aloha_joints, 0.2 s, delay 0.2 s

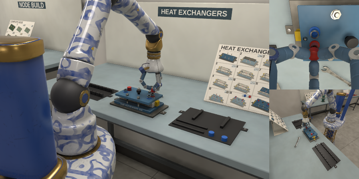R joints 12 28 -12 98 7 54 -64, 502 -168 95, 1 0 -100, 79 61 0, 15, tips 0 -16 133, 13 8 132, -13 7 133. Torso joints 504. Base. Camera -546 -354 496, 91 24 -35, 25 -97 -1
[0.206, 0.486, -0.205, 1.719, 0.118, 0.943, -1.113, 0.11, 0.000, -0.016, 0.133, 0.013, 0.008, 0.132, -0.013, 0.007, 0.133, 0.504, 0.000, 0.000, 0.000]

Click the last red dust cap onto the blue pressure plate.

[0.206, 0.497, -0.201, 1.739, 0.121, 0.912, -1.113, 0.00, 0.000, -0.003, 0.124, -0.003, -0.002, 0.118, 0.003, -0.003, 0.120, 0.504, 0.000, 0.000, 0.000]
